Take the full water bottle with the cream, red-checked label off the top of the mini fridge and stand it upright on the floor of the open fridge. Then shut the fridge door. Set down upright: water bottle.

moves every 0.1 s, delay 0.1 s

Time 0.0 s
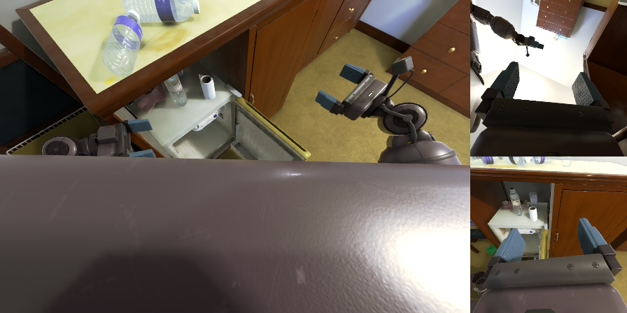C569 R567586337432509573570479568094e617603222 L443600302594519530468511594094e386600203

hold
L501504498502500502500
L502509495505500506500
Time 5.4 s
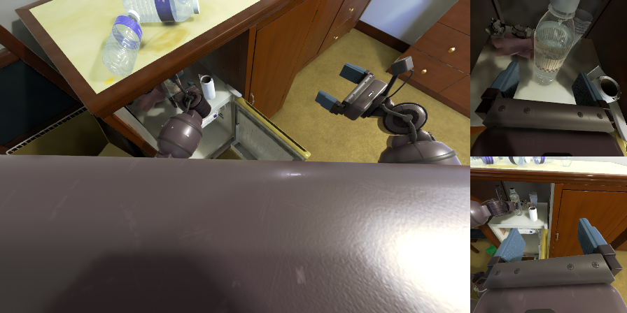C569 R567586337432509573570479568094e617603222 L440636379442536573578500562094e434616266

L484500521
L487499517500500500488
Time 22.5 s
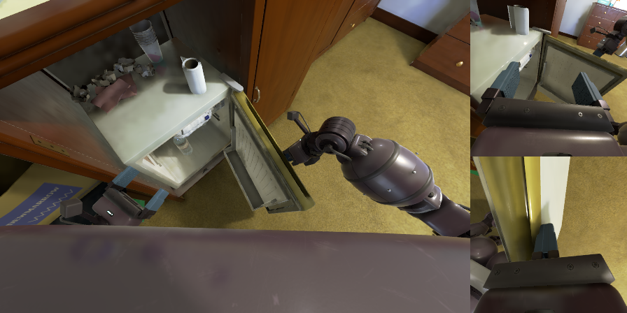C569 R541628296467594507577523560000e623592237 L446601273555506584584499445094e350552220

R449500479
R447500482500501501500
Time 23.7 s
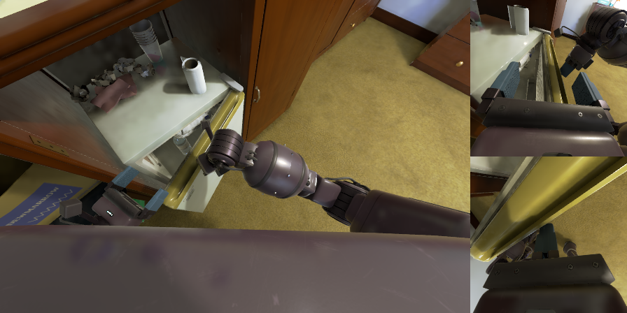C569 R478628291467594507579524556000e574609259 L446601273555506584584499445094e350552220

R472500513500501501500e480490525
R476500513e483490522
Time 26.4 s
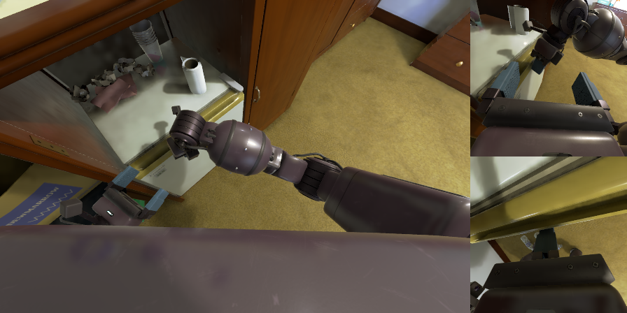C569 R458628302467594507580524555000e554603274 L446601273555506584584499445094e350552220

hold
hold
R509499491
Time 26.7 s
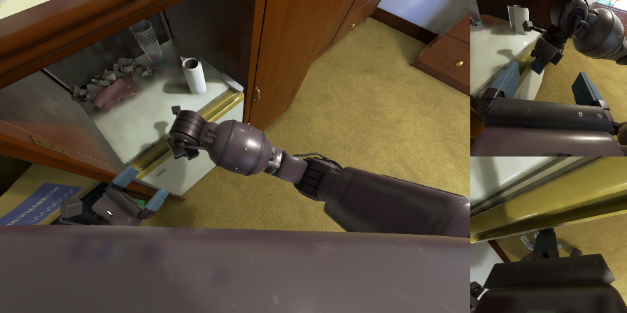C569 R458628302467594507580524555000e554603274 L446601273555506584584499445094e350552220

R520496482501500500540
R532490477501500500540
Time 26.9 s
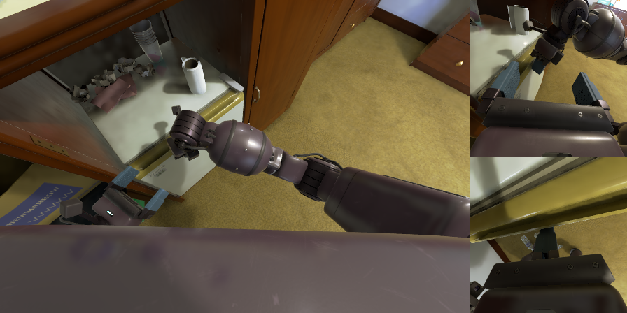C569 R459628301467594507580524555000e555603273 L446601273555506584584499445094e350552220

R537482478500500500540
R541474483500500500540e539494506
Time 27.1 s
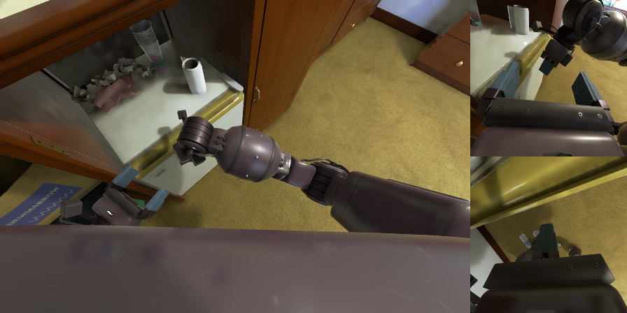C569 R467625295467594508580524555007e564605269 L446601273555506584584499445094e350552220

R540467489500500500540e539487516
R537466495500500500540e536480523
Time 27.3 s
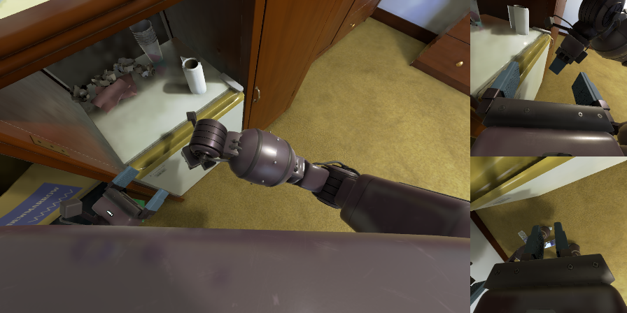C569 R473621293466594508580524555029e569605270 L446601273555506584584499445094e350552220

R531469496499500499540e529482519
R525475498499500499536e521486513
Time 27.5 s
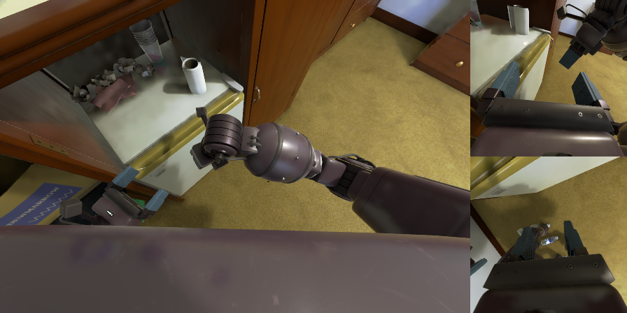C569 R481614291466594509580524555058e576601274 L446601273555506584584499445094e350552220

R519481499
R511489500
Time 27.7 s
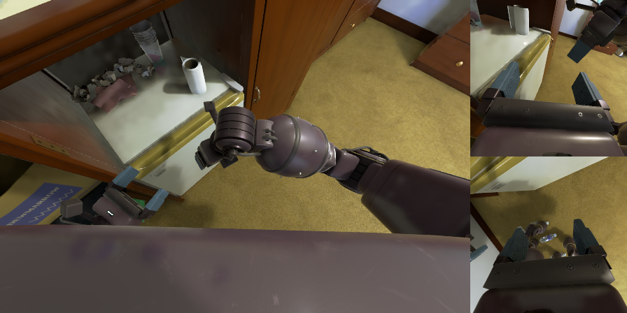C569 R486608291467594508580524555086e581598277 L446601273555506584584499445094e350552220

hold
hold
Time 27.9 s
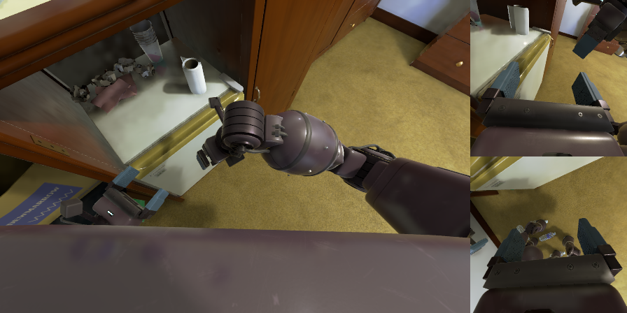C569 R489605291467594508580524555094e583597278 L446601273555506584584499445094e350552220

hold
hold
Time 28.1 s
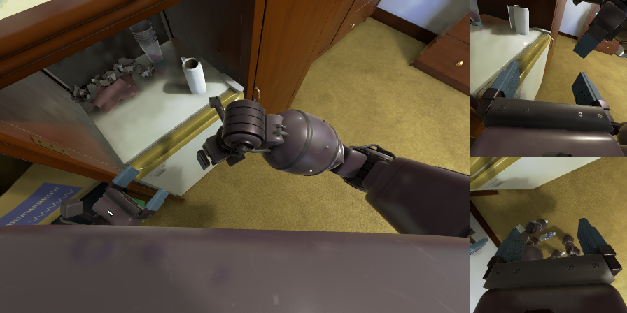C569 R489605291467594508580524555094e583597278 L446601273555506584584499445094e350552220

hold
hold
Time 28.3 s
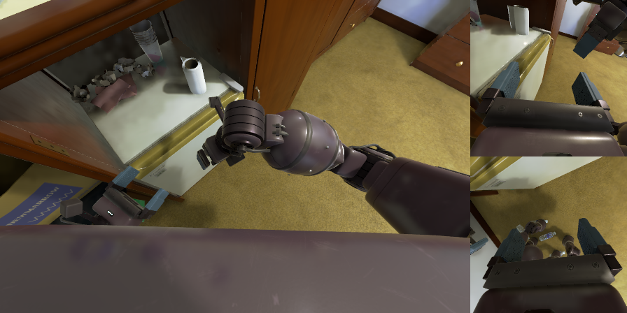C569 R489606291467594508580524555094e583597278 L446601273555506584584499445094e350552220

hold
hold
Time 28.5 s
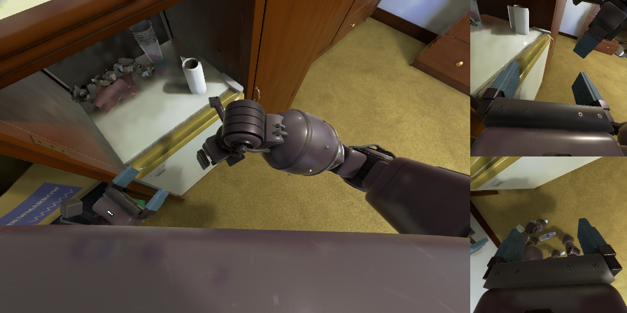C569 R489606291467594508580524555094e583597278 L446601273555506584584499445094e350552220

hold
hold
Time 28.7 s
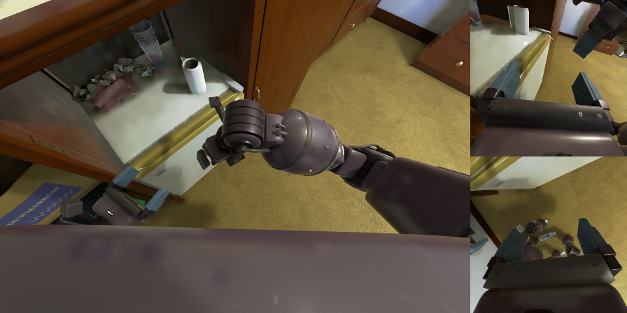C569 R489606291467594508580524555094e583597278 L446601273555506584584499445094e350552220

done
